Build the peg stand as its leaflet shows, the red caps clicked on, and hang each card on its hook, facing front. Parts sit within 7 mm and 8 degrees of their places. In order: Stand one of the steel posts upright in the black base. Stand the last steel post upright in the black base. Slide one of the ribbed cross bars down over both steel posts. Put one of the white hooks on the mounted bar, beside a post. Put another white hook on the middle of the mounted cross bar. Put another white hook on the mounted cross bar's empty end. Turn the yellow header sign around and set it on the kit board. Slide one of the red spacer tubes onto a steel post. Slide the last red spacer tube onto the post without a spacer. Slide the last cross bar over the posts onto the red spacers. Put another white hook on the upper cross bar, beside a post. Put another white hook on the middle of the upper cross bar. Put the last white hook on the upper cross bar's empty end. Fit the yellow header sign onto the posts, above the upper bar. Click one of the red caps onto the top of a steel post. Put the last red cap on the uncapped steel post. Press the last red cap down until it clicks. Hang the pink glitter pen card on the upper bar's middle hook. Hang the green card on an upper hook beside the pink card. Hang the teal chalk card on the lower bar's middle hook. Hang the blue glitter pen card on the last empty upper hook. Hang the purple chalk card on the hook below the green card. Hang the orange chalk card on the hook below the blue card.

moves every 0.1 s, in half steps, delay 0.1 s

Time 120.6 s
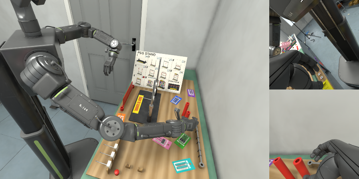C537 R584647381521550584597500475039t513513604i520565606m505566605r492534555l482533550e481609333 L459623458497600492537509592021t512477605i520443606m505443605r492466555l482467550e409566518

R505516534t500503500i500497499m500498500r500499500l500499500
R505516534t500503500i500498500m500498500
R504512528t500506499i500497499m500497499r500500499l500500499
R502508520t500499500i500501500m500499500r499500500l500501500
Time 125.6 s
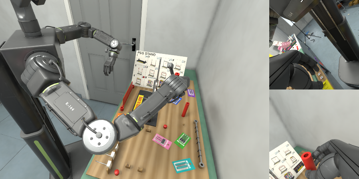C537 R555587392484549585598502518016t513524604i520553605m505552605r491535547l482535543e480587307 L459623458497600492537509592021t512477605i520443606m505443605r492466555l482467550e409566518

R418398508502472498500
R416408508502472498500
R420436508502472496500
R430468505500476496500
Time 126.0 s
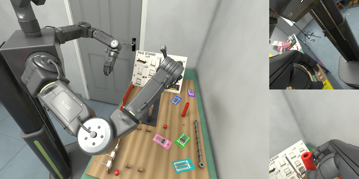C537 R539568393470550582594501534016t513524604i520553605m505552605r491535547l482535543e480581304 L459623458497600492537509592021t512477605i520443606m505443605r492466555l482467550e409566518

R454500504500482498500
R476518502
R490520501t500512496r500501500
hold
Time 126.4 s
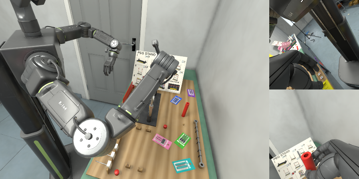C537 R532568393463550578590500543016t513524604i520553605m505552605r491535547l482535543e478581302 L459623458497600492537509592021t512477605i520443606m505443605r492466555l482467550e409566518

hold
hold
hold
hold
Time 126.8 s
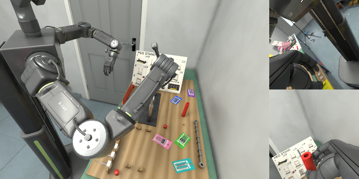C537 R532569393463550578590500543016t513524604i520553605m505552605r491536547l482535543e478582302 L459623458497600492537509592021t512477605i520443606m505443605r492466555l482467550e409566518

hold
R498500502
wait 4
R496498500498500496500
R496498500494500494500
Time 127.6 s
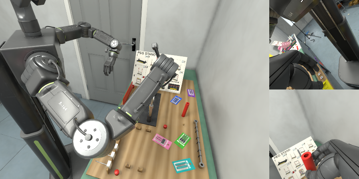C537 R532570394463550578590500543016t513524604i520553605m505552605r491536547l482535543e478582302 L459623458497600492537509592021t512477605i520443606m505443605r492466555l482467550e409566518

R496500500491500493500
R496500500491500493500
R496502500
R496502500
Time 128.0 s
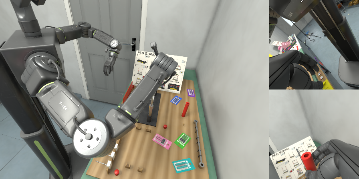C537 R532570394465555576590498543016t513524604i520553605m505552605r491536547l482535543e478581302 L459623458497600492537509592021t512477605i520443606m505443605r492466555l482467550e409566518

R496506500
R496510500
R498512500
R498512500
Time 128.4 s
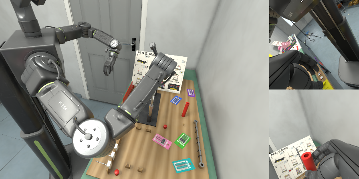C537 R532571394465556575590498543016t513524604i520553605m505552605r491536547l482535543e478581302 L459623458497600492537509592021t512477605i520443606m505443605r492466555l482467550e409566518

R498514500
R496512500
R496508500
hold
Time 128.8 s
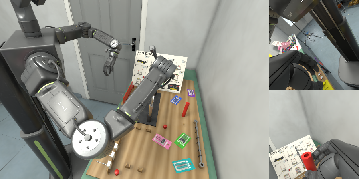C537 R532574394465555576590498543016t513524604i520553605m505552605r491536547l482535543e477582301 L459623458497600492537509592021t512477605i520443606m505443605r492466555l482467550e409566518

hold
hold
R496514500
R496530500
R496550500
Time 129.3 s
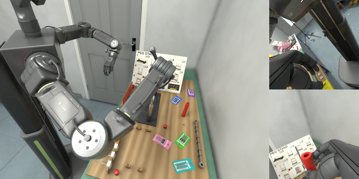C537 R532575394465555576590498543016t513524604i520553605m505552605r491536547l482535543e477582301 L459623458497600492537509592021t512477605i520443606m505443605r492466555l482467550e409566518

R498566500498500500500
R498580500e485516491
R496588500
R496592500
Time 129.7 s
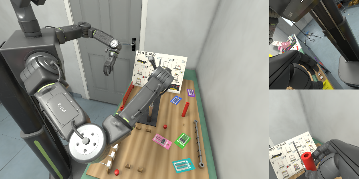C537 R532587394465556575590499543016t513524604i520553605m505552605r491536547l482535543e474585299 L459623458497600492537509592021t512477605i520443606m505443605r492466555l482467550e409567518

R496594500
R496594500
R496590498
R496578500
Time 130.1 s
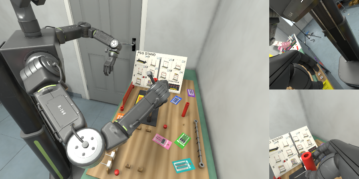C537 R532603394465556575590499543016t513524604i520553605m505552605r491536547l482535543e472591299 L459623458497600492537509592021t512477605i520443606m505443605r492466555l482467550e409567518

R496562500
R498544500
R498526500
R498512500
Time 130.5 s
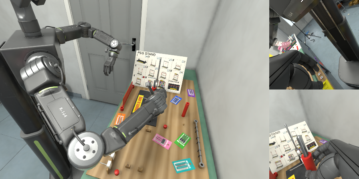C537 R532614394465556575590499543016t513524604i520553605m505552605r491536547l482535543e470594300 L459623458497600492537509592021t512477605i520443606m505443605r492466555l482467550e409567518

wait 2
Rt500509498i499495498m500495497
Rt500503499i500498499m500498499
Rt500499500i500501500m500501500
Rt500499500
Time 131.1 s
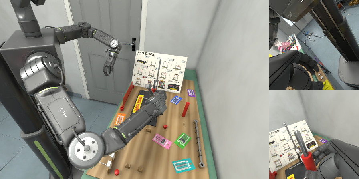C537 R532615394465556575590499543018t513522604i520553605m505553605r491536547l482535543e470595301 L459623458497600492537509592021t512477605i520443606m505443605r492466555l482467550e409567518

R496500500t500499500i500502500m500502500
Rt500498500i500503500m500503500
Rt500495500i500506500m500507500r500499501l500499501
Ri500506500
Rt500498500r500498505l500498504
Rr500499504
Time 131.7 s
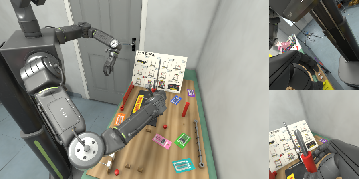C537 R532615394465556575590499543029t513518604i520560605m505560605r492535548l481534544e470595300 L459623458497600492537509592021t512477605i520443606m505443605r492466555l482467550e409567518

R498496498t500498500i500503500m500503500
R503490488t500495500i500505500m500505500r500500502l501500504
R508480475
R517468459r500500502l501500502
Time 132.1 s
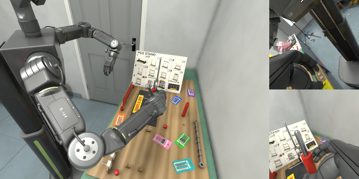C537 R532615393465556575590499543034t513516604i520563605m505563605r492534552l482533547e470594300 L459623458497600492537509592021t512477605i520443606m505443605r492466555l482467550e409567518

R522460444r500500502l500500501
R525454428500502500500
R526456414r500500502
R518472396496508498500
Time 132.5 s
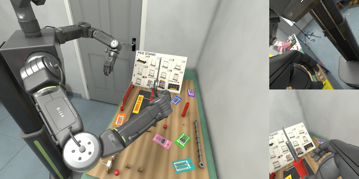C537 R536609385465556575590499543040t513513604i520566605m505566605r492534554l482533550e469591297 L459623458497600492537509592021t512477605i520443606m505443605r492466555l482467550e409567518

R511490385494512498500e464442453
R505506381492518499500
R501514386490520501500
R500520392490520501500e461448465
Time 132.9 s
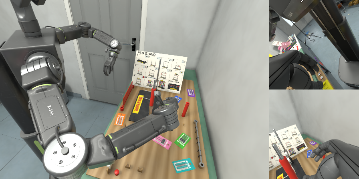C537 R539606366470558576593499537040t513513604i520566605m505566605r492534556l482533550e464582290 L459623458497600492537509592021t512477605i520443606m505443605r492466555l482467550e409566518

R500524394488520499500e458494475
R502528390488522499500e448528480
R501530380486526499500
R501530376486528501500
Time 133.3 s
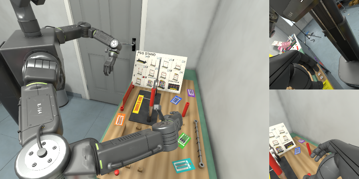C537 R541611345481563575597501524040t513513604i520566605m505566605r492534556l482533550e454579284 L459623458497600492537509592021t512477605i520443606m505443605r492466555l482467550e409566518

R501532376484528501500
R499532384486526501500
R500530400486524501500
R500526418488520501500
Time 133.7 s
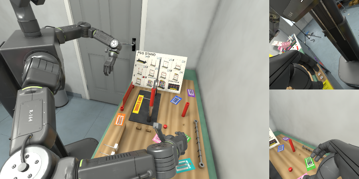C537 R542616324493569572600502508040t513513604i520566605m505566605r492534556l482533550e447585282 L459623458497600492537509592021t512477605i520443606m505443605r492466555l482467550e409566518

R499520438490516501500
R499514458494510500500e492496497
Re498494498
R497502492
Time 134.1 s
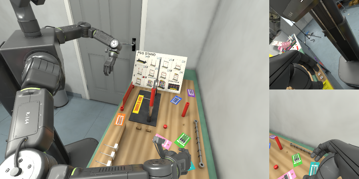C537 R542620314498572569600503499040t513513604i520566605m505566605r492534556l482533550e445585282 L459623458497600492537509592021t512477605i520443606m505443605r492466555l482467550e409566518

hold
hold
hold
B500499506
B500499516
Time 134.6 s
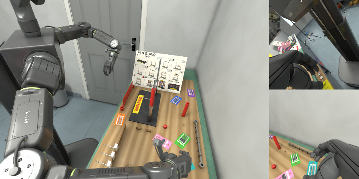C537 R542620313499573569600503499040t513513604i520566605m505566605r492534556l482533550e445585282 L459623458497600492537509592021t512477605i520443606m505443605r492466555l482467550e409566518

B501498528
B501497539
B502496550
B502496560
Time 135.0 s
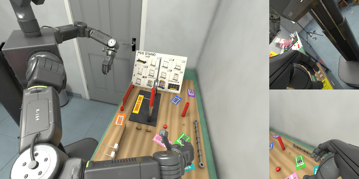C537 R550620328492573568600503508040t513513604i520566605m505566605r492534556l482533550e458585289 L453623464498600491528509595021t512477605i520443606m505443605r492466555l482467550e395566519

B502495567
B502494573
B502494577
B502495578
